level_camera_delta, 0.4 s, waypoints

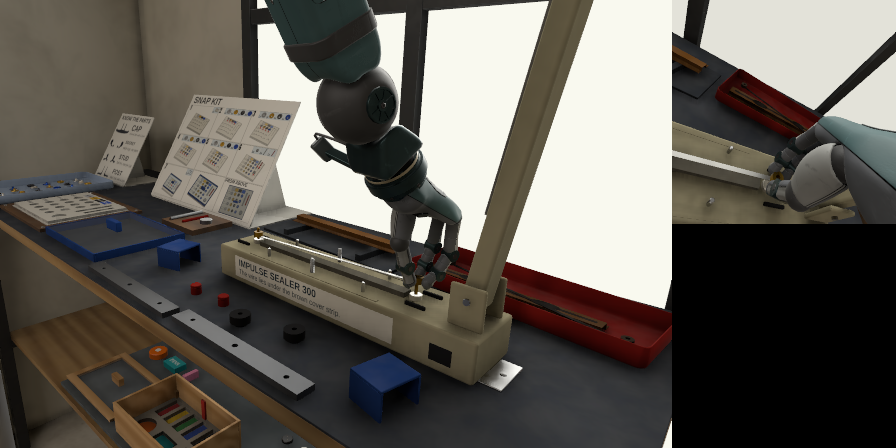R 106 223 543, -4 100 9, 89 0 45, 4, tips 15 36 124, 24 56 126, 6 55 125. Base. Camera 310, 1 28 96, 100 -3 0

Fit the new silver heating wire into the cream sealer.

R500504500500500500496t501517494i498490496m500494497
